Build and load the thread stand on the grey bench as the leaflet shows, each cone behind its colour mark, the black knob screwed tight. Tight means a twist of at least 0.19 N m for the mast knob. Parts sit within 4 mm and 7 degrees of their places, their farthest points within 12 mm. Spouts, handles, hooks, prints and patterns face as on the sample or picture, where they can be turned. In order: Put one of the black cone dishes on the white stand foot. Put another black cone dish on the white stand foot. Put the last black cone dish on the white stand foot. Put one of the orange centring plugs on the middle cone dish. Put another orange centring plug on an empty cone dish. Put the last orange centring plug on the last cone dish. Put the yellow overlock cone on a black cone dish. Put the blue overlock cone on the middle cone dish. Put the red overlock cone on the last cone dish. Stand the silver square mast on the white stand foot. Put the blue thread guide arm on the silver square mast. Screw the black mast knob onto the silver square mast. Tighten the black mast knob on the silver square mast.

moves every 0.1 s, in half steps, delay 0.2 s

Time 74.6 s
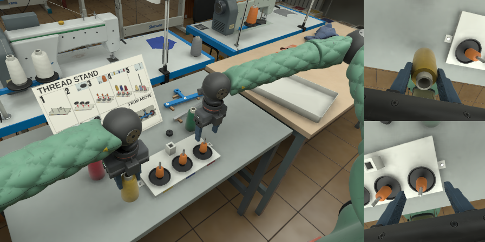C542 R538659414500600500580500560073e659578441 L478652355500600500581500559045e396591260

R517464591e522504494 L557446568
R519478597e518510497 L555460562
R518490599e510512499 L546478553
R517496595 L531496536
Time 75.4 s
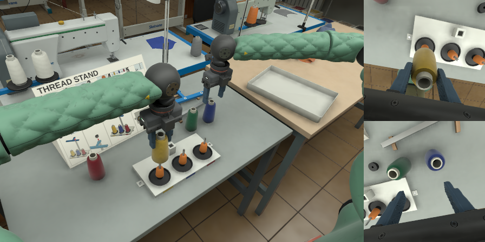C542 R545647452499600499580501560073e671579438 L497638379500600500581500559045e406581292

R505520520
R500512506
hold
R500498496
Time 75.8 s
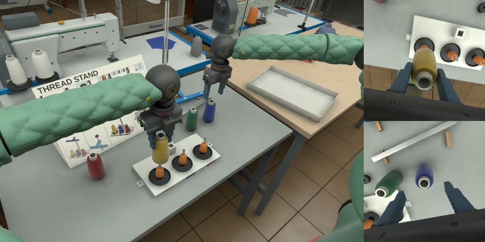C542 R547652462500600499580501560073e672582438 L498639379500600500581500559045e406581292

hold
hold
hold
hold
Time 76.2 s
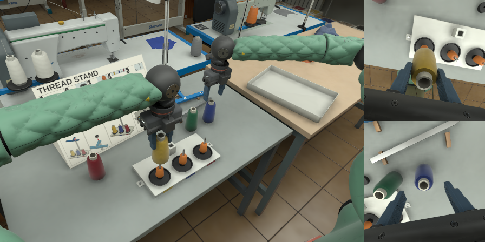C542 R547653462500600500580500560073e671583438 L498639379500600500581500559045e406581292

R498494496 L498498496
R496494496e480494505
L500496496
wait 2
R502508496 L500506496
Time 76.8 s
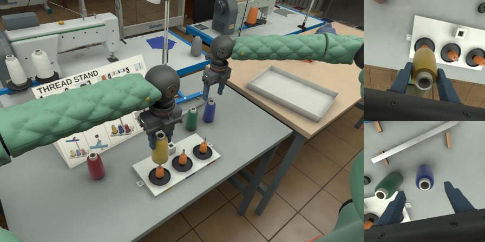C542 R547652462500600500580500560073e671581438 L497639379500600500581500559045e406581292

R500524496 L500518496
R500540498 L500530496
R500550498 L500538498
R500546498 L500544498e499526508
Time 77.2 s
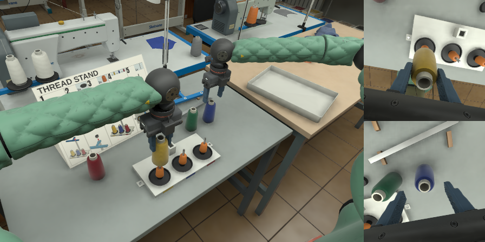C542 R547656462500600500580500560073e671583439 L497642379500600500581500559045e406583292

R500536498e481512507 L500550498e499530510
R500522498 L500548496e499528508
R500514496 L500542496e499530508
R500506496 L500530498
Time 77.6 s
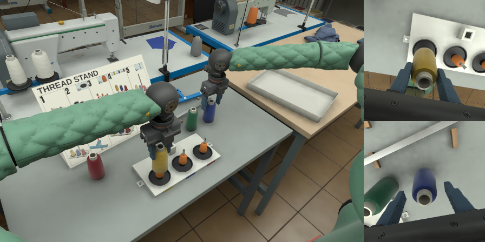C542 R547666462500600500580500560073e670586440 L497653379500600500581500559045e406587293

L500520498
L500516498
L500516496
L500514496
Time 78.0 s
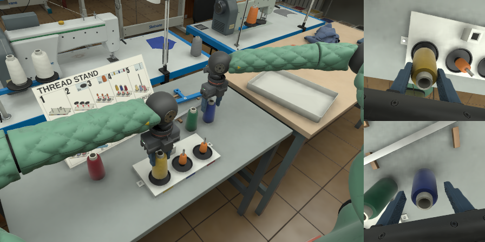C542 R547668462500600500580500560073e670587440 L497659379500600500581500559045e405591294

L500510498
L500506498
hold
hold
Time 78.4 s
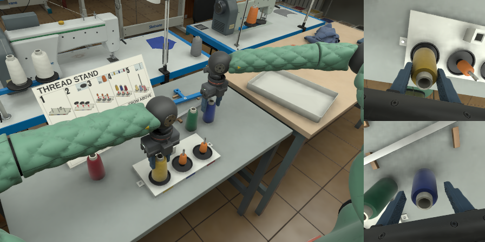C542 R547668462500600500580500560073e670587440 L497663379500600500581500559045e405594294

R500496498500502498469 L500498498500500500528
hold
R500496496502500500500
hold
L502498496
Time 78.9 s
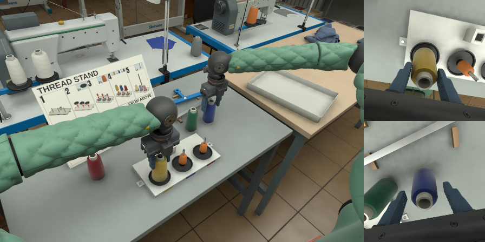C542 R547668462500600500581500559058e669587440 L497663379500600500581500559057e405594294

R500498498
R500490498 L500490498
R500478498 L498478498
R498452494 L494454498498500498500
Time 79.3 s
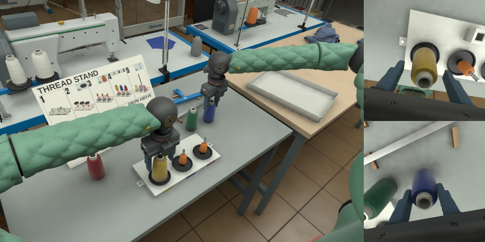C542 R547668462500600500581500559045e669587440 L497663379500600500581500559073e405594294

R497426490 L488430497494500494500e499470490
R493404483 L470414500489498493500
R490398471e486464497 L448418502487500491500
R483400457e480460498 L424436506485500489500
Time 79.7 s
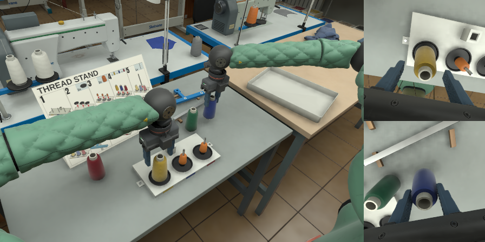C542 R547659461500600501581500559045e670584439 L496654379502600498581500559073e405589292

R476408444e474458498 L406458509485500487500
R471426430 L401484512485500487500
R466442418498500500500 L399502512485500489500
R461456407 L399512512485500489500
